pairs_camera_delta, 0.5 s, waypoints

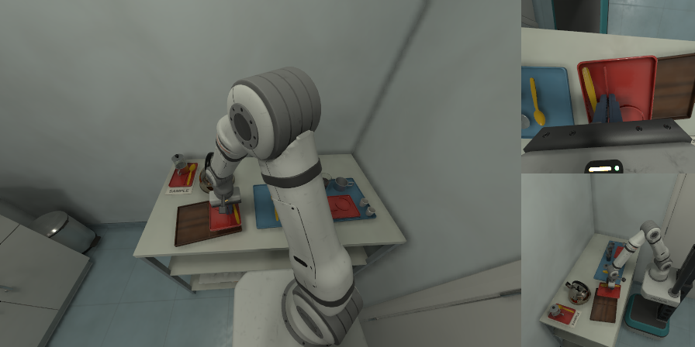R -132 155 722, 0 69 72, -98 15 -14, 3. Base. Camera 1571, 0 -69 -72

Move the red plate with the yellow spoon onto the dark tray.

position x=-13 y=+30 z=+30 rotation rx=+0.0 ry=-2.3 rz=-1.7 grip=-3 | base forward=+0 left=+0 turn_left=+0.0
